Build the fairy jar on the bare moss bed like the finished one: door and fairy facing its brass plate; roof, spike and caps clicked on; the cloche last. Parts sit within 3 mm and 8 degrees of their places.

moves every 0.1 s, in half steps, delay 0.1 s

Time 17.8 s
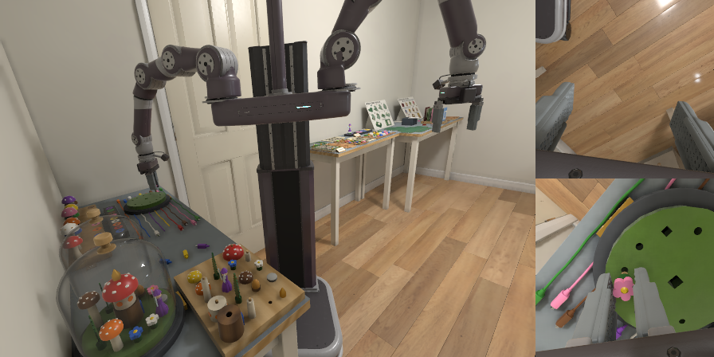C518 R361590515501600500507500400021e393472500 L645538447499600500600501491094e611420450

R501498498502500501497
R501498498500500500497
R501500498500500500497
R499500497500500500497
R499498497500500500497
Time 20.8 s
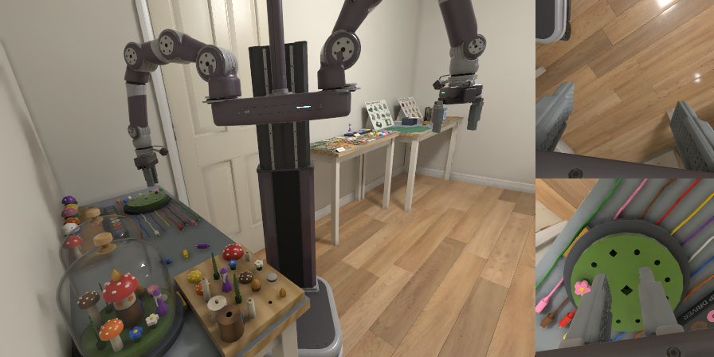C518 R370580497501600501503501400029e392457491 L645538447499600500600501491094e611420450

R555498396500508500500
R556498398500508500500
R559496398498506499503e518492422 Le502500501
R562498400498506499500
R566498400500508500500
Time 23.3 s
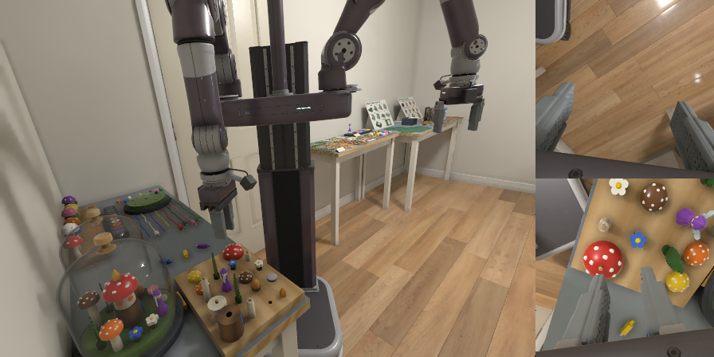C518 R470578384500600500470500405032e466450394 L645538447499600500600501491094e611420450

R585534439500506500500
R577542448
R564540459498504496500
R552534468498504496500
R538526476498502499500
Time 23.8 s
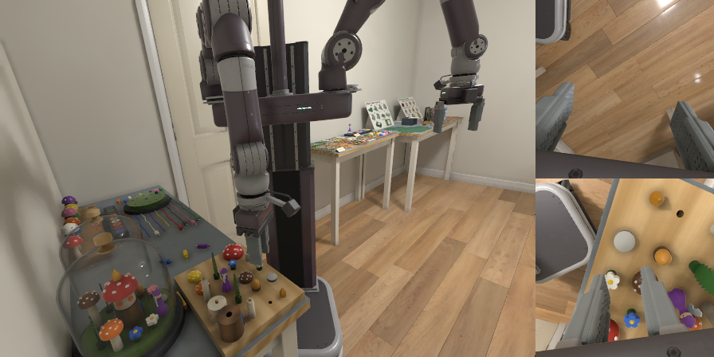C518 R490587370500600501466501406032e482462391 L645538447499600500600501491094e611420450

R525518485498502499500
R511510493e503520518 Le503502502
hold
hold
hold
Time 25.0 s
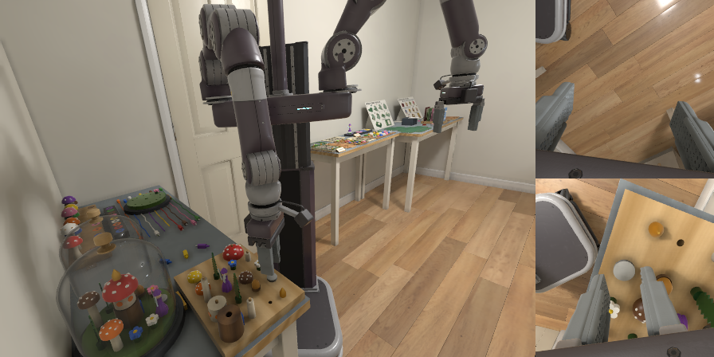C518 R495591368500600500465500406032e485469393 L645538447499600500600501491094e611420450

R496530502
R497528501
R499522502
R499516502
R499508502
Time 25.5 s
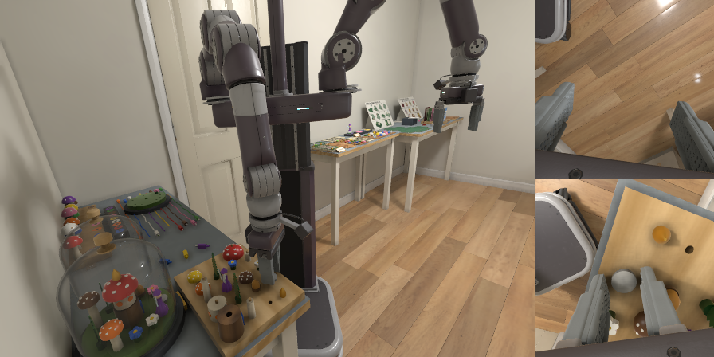C518 R495598368500600501465500406032e485476393 L645538447499600500600501491094e611420450

hold
hold
R497498501500500500495
hold
R499498502500500500495
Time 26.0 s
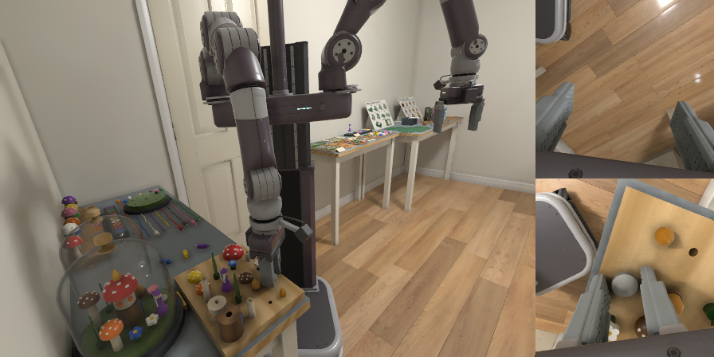C518 R495599368500600500465500406028e485477393 L645538447499600500600501491094e611420450

hold
R499498502500500500495
hold
R499500502500500500495
R499500502500500500504
hold
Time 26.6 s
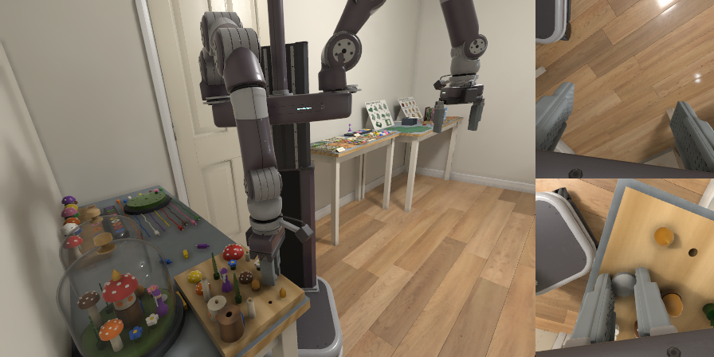C518 R495599368500600500465500406023e485477393 L645538447499600500600501491094e611420450

hold
R499478502
R496456502
R496432502
R492418505
R478422513
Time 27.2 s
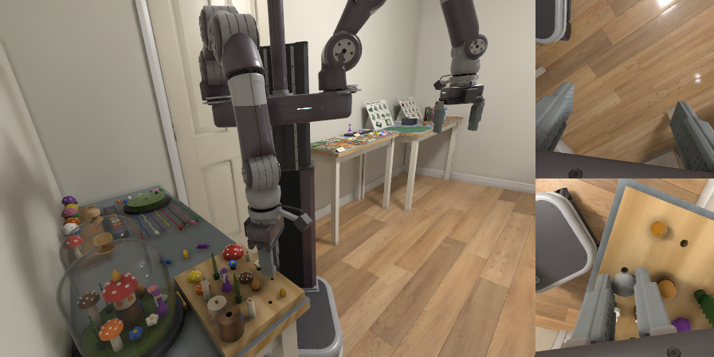C518 R495591368500600500465500406023e485469393 L645538447499600500600501491094e611420450

R461436523
R438452538
R418466549
R405478558
R402484563
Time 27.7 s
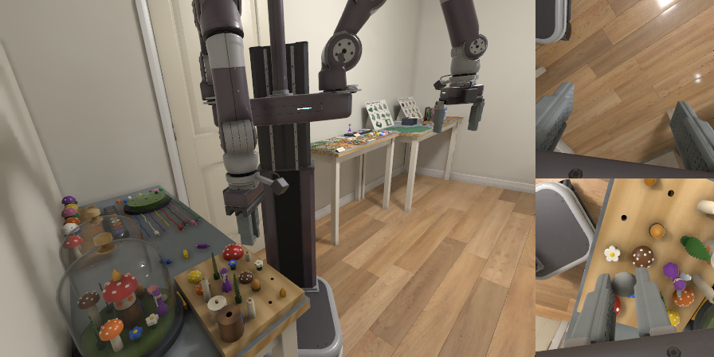C518 R482575375500600500465500406023e476451396 L645538447499600500600501491094e611420450

R402492567
R403496570
R404500571
R404502571
R406502572
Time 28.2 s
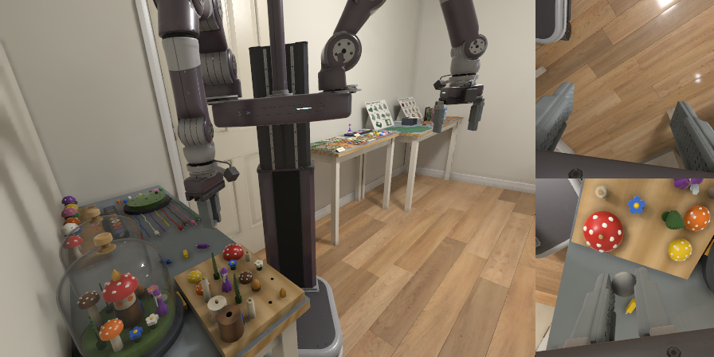C518 R457573392500600500465500406023e456446399 L645538447499600500600501491094e611420450

R408500576e409500544
R411500580e406500544
R413502581e404502548 Le497500501
R416502583
R417502585
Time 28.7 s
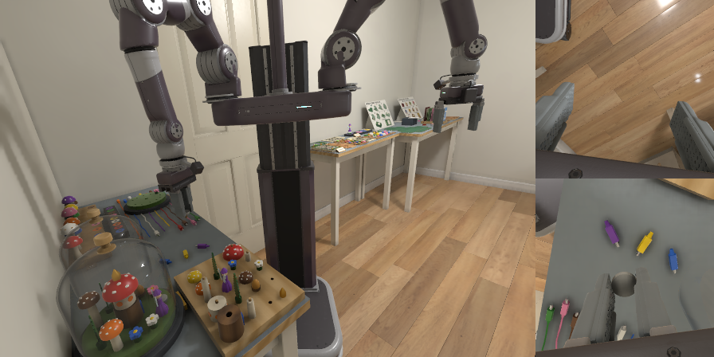C518 R433574412501600500465500406023e431446411 L645538447499600500600501491094e611420450

R418502586
R422502588
R425502591
R426502593502502501500
R428502594
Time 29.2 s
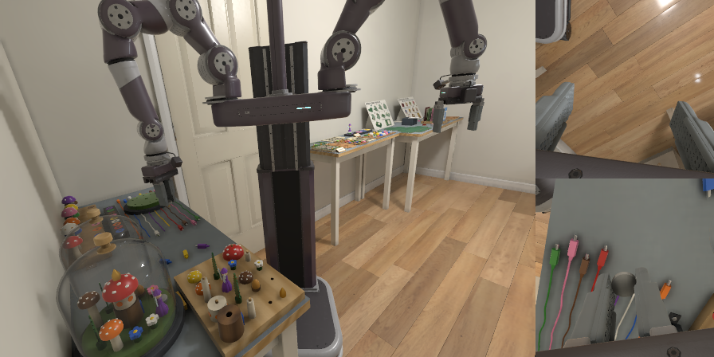C518 R412574434501600499465500406023e409447434 L645538447499600500600501491094e611420450

R429502595
R434502596
R434500596
R437500598
R439500599
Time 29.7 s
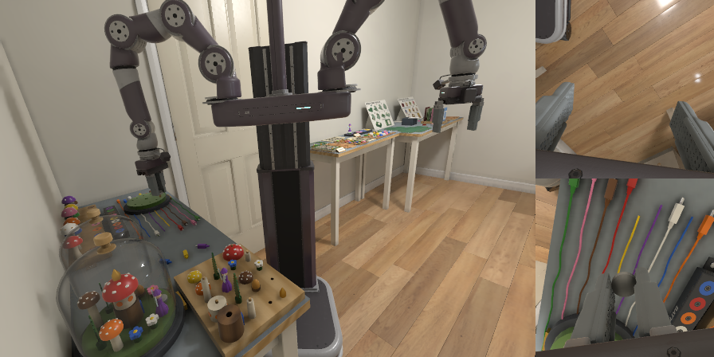C518 R393575459501600500464500407023e399448460 L645538447499600500600501491094e611420450

R440500601
R442500605
R446502607
R450502608
R453502602
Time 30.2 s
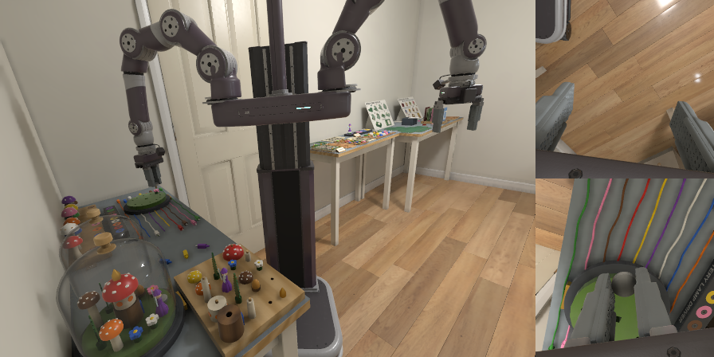C518 R378575486501600499464499407023e397451482 L645538447499600500600501491094e611420450

R460504595
R467516578
R474530559
R485548537
R492560518
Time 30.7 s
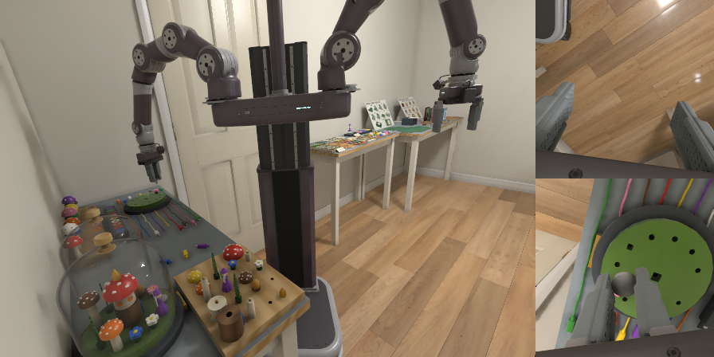C518 R368579508501600499464500407023e397459495 L645538447499600500600501491094e611420450

R496554507
R499540502
R501522498
hold
hold
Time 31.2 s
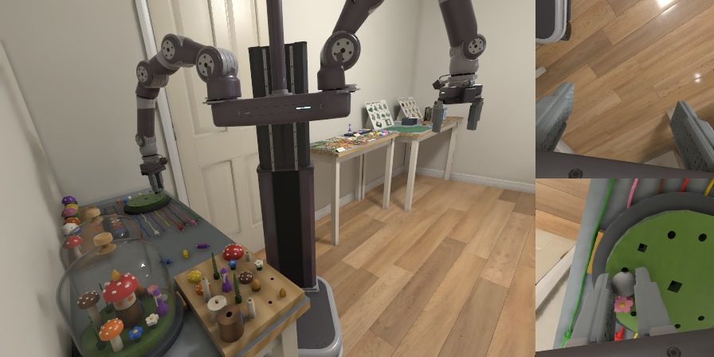C518 R367591511501600500464500407023e396471497 L645538447499600500600501491094e611420450

hold
hold
hold
R499498497
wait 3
R502506497
R502514497
R501518498
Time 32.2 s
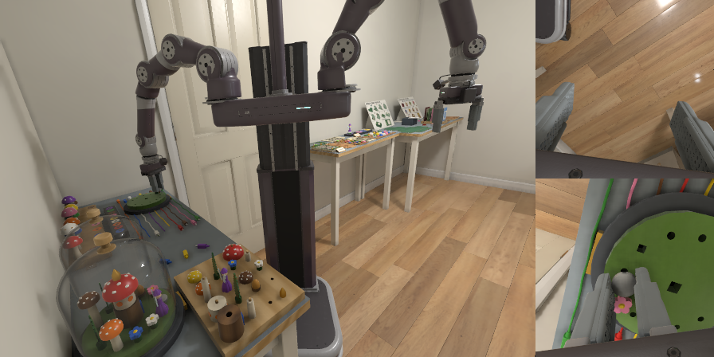C518 R367591510501600500464500407023e396472497 L645538447499600500600501491094e611420450

R501516498
R501510498
hold
hold
hold
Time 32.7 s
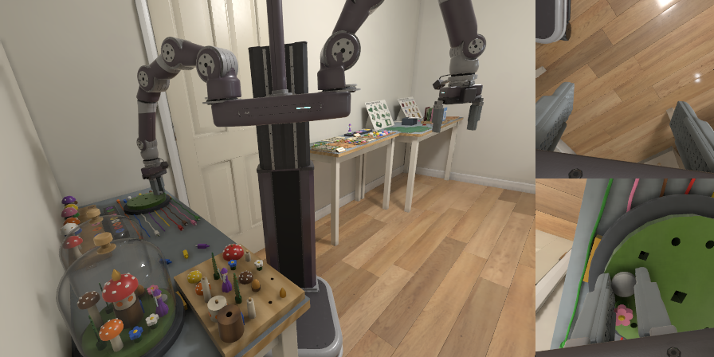C518 R368595510500600500464500407023e396475497 L645538447499600500600501491094e611420450

R499504497
R498510499500500500510
R498508499500500500508
hold
hold
R502496497
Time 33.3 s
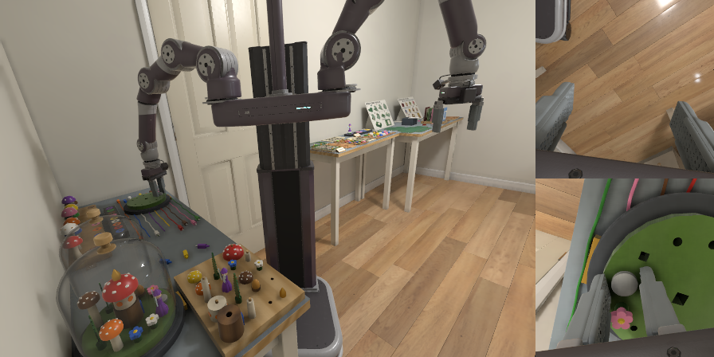C518 R367596510501600500464500407031e396476497 L645538447499600500600501491094e611420450

R502480497
R502460497
R502442492
R506436485500502500500
R518446466500504500500
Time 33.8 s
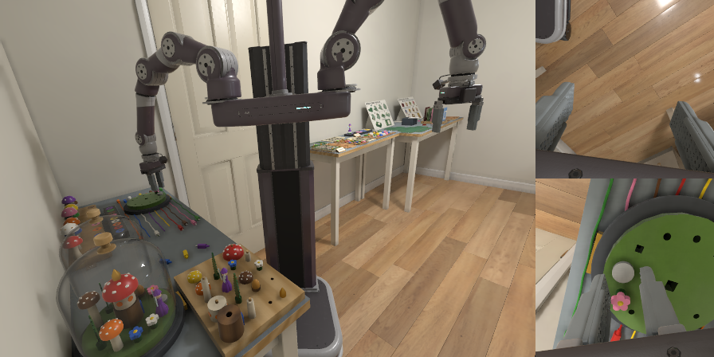C518 R368587509500600500464500407031e396469497 L645538447499600500600501491094e611420450

R526460448500506500500
R537478426501508498500
R544488410499510497500
R551492402498510499500
R552494401500510500500
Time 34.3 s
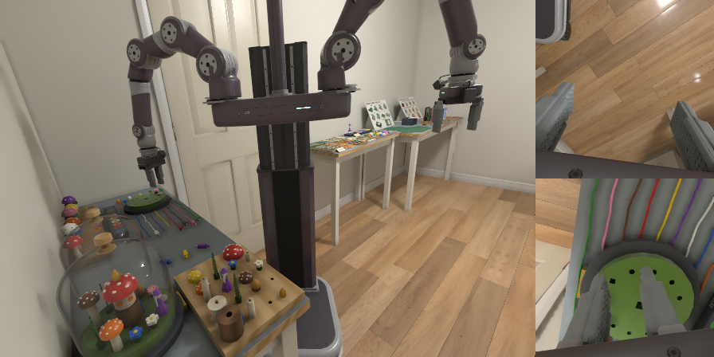C518 R377579492500600500457500409031e397456488 L645538447499600500600501491094e611420450

R554494402500510500500
R554494402498510499500e495484430 Le502500501
R557494401498510499500e486486426 Le500500500
R557494404500512500500e492490416
R556496405500512500500e504494411 Le498500499
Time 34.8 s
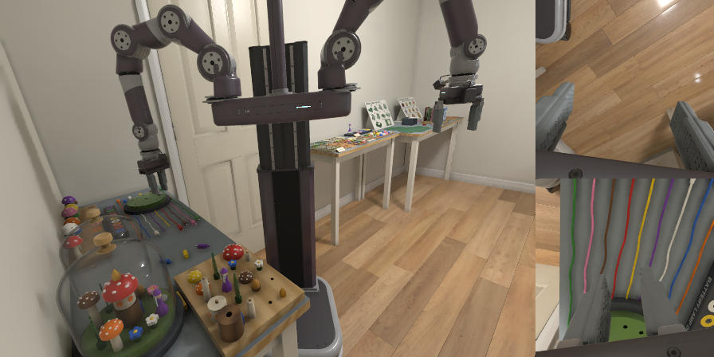C518 R392577467500600500449500414031e396450469 L645538447499600500600501491094e611420450

R556494405498510499500
R559494405498510499500
R559494405498510499500
R559494405497510501500
R560494407498510499500
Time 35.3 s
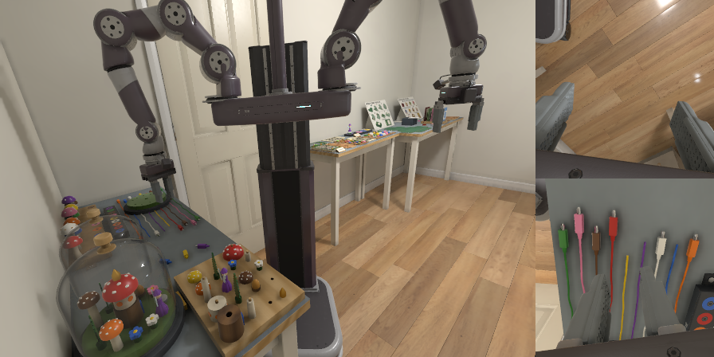C518 R408576442500600501441501419031e401449443 L645538447499600500600501491094e611420450

R560494407498510499500
R562494407498510499500
R562494407497512498500
R561494409497512498500
R562494411498510499500
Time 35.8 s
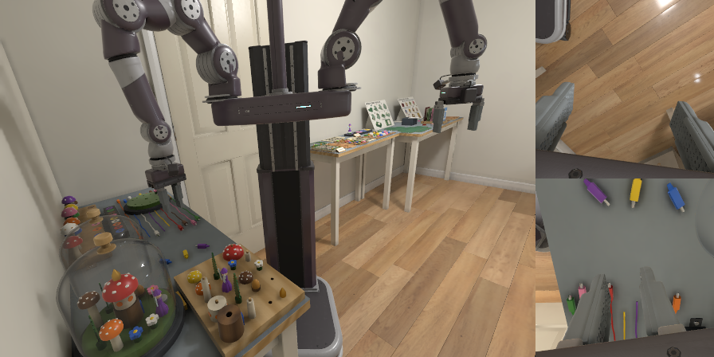C518 R425574418500600501433501426031e419447416 L645538447499600500600501491094e611420450

R563494410498510499500
R563494410498510499500
R565494411498510499500
R567494412498510499500
R567492412498512499500e571502475
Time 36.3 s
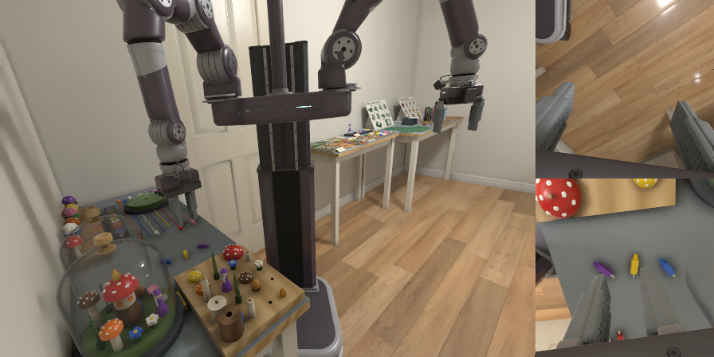C518 R443573395500600501426500432031e441446401 L645538447499600500600501491094e611420450

R567492412498510499500e569504483 Le499502502
R565492411498510499500
R566492416498510499500
R562496423498510499500
R553504434498508499500
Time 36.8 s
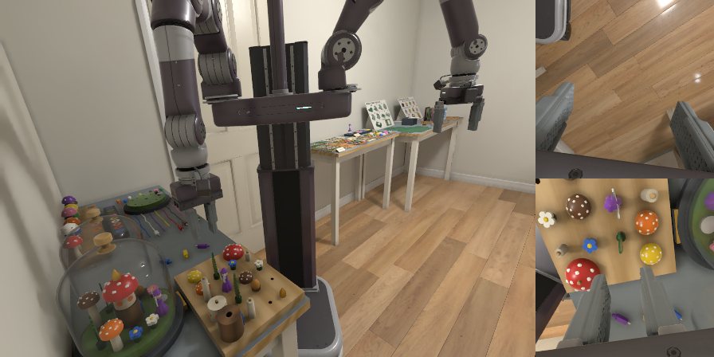C518 R461571373499600500420500440031e459447395 L645538447499600500600501491094e611420450

R543516447498506499500
R528534465498504499500
R516548481
R505546491
R500534496
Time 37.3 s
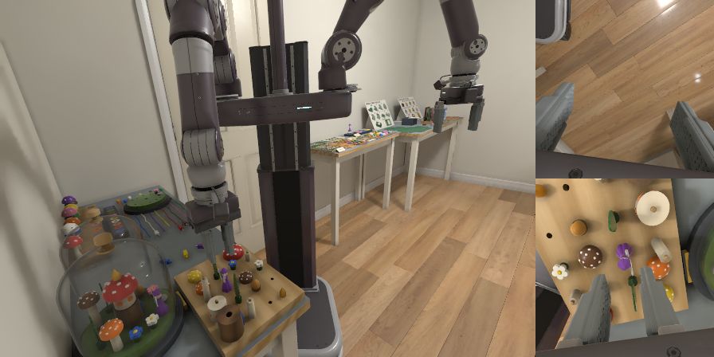C518 R470579363499600500418500443031e467456391 L645538447499600500600501491094e611420450

R498518499
R499506502
hold
hold
hold
hold
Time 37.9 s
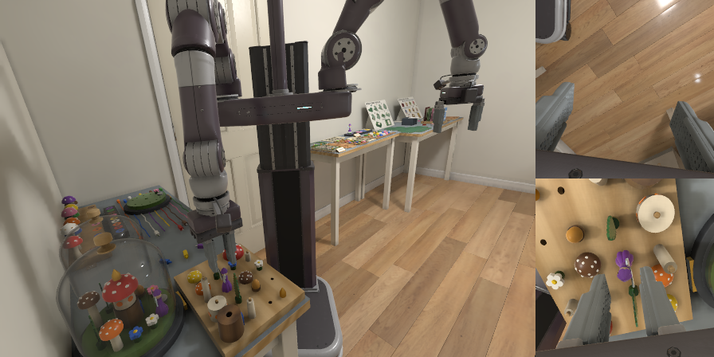C518 R470583362500600500418500443031e467461390 L645538447499600500600501491094e611420450

R498498503
R497498505
hold
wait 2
R499512502
R500528500501502498500
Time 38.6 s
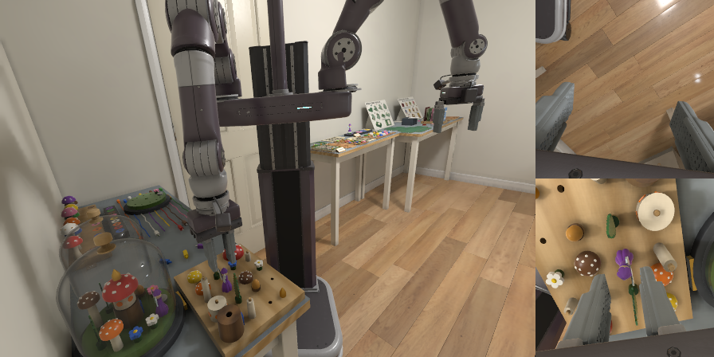C518 R470583363500600500418500443031e467461390 L645538447499600500600501491094e611420450

R498544499
R497552501500500500500
R498548503
R499540502
R499528502
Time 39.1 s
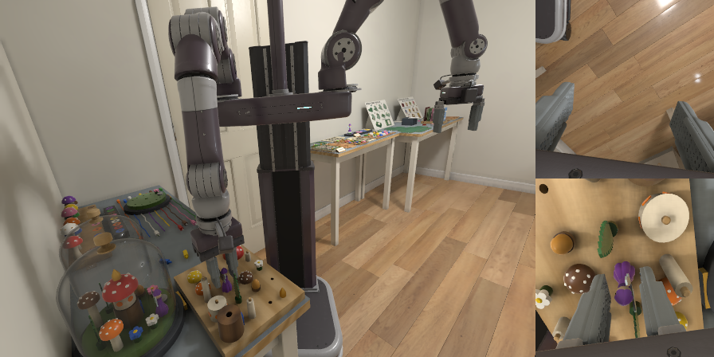C518 R470594363500600501418500443031e467472389 L645538447499600500600501491094e611420450

R499520502
hold
hold
hold
R499500502500500500494
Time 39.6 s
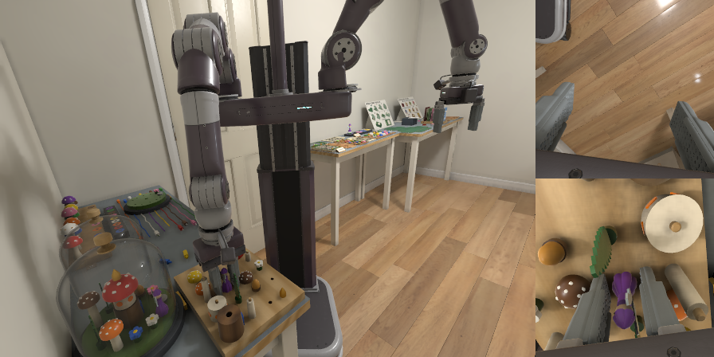C518 R470599362500600500417500443031e467477389 L645538447499600500600501491094e611420450

hold
R499498502500500500494
hold
hold
hold
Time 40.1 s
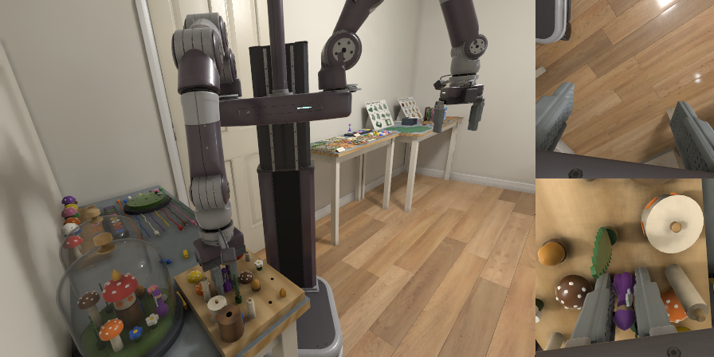C518 R470599362500600501417500444023e467477389 L645538447499600500600501491094e611420450

R496480502500500500494
R496456502
R499432502
R499416502
R498408503
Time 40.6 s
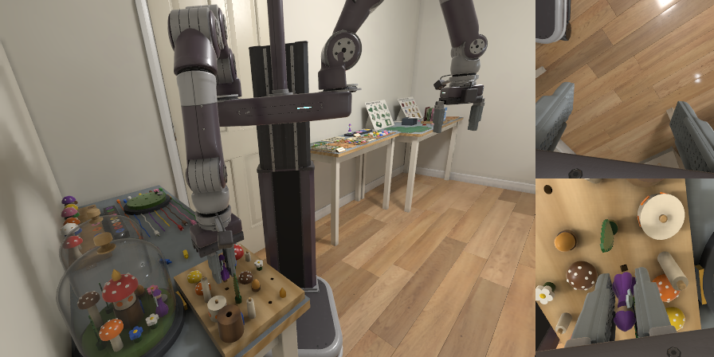C518 R470588362500600500417500444022e467468389 L645538447499600500600501491094e611420450

R496410507
R489422514
R478442524
R463464543
R450484561
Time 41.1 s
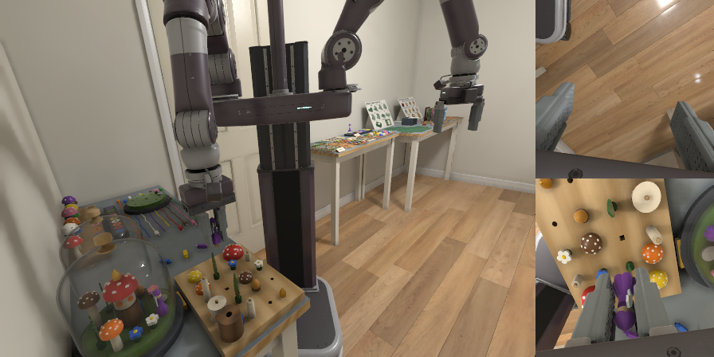C518 R467569366500600500418500443022e465448394 L645538447499600500600501491094e611420450

R436498576
R430506586
R428508590
R427508592
R429510593e425500516 Le498500499
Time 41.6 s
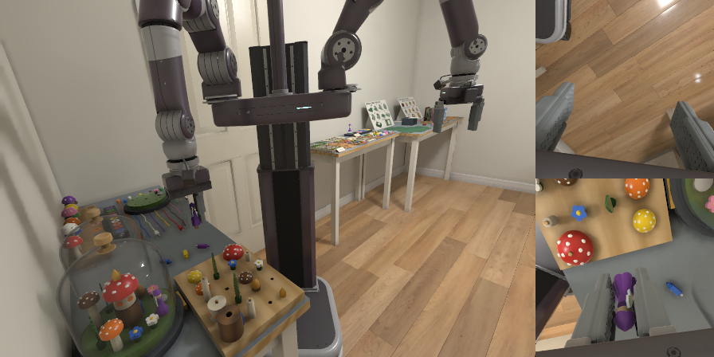C518 R449569387500600500417500444022e452443399 L645538447499600500600501491094e611420450

R430510594e417504518 Le497500498
R431508589500500500500
R429508593
R430510594
R433510593
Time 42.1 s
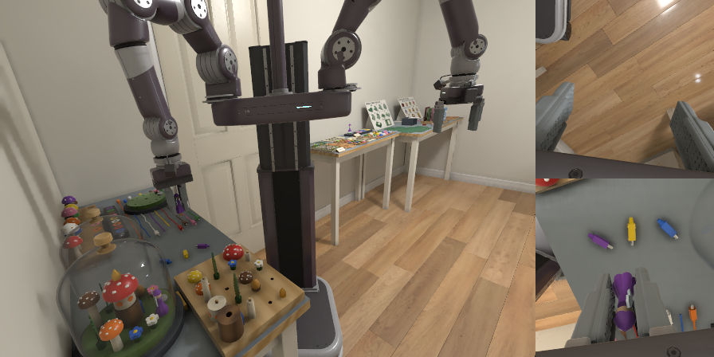C518 R431571411501600500417501444022e430444407 L645538447499600500600501491094e610420450

R434510596
R432510595
R434510596502502501500
R434508596
R437508595
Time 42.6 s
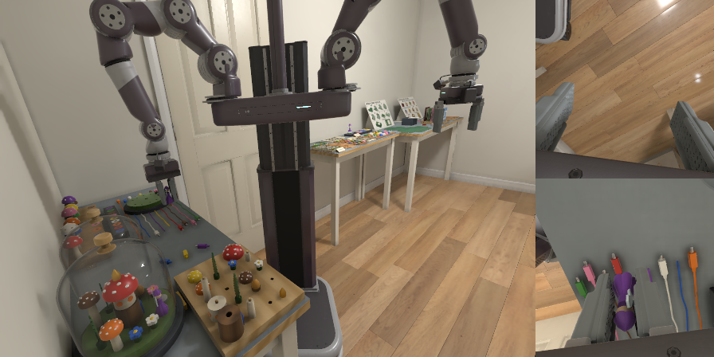C518 R413574436501600499417501444022e406447430 L645538447499600500600501491094e610420450

R436508597
R436510597
R438510596
R437508595
R438508596
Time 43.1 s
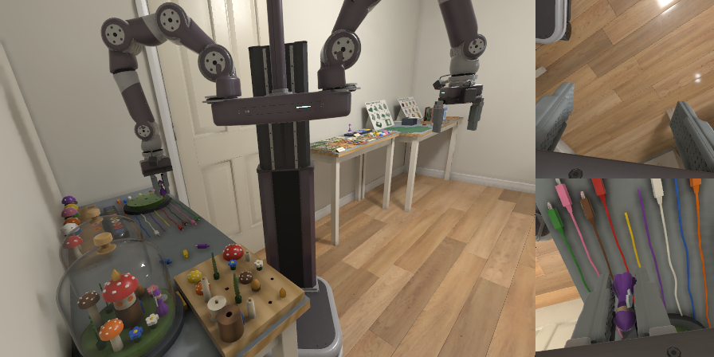C518 R396576461501600499417500444022e396449459 L645538447499600500600501491094e610420450

R438508596e483512583 Le498500499
R441508591
R456506569
R472504544
R478502529
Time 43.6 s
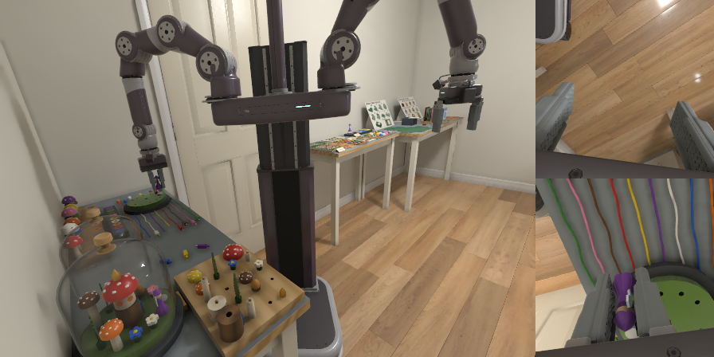C518 R383579483501600500417501444022e393452480 L645538447499600500600501491094e610420450

R483502525
R485502526
R484502528
R482502531
R475508546
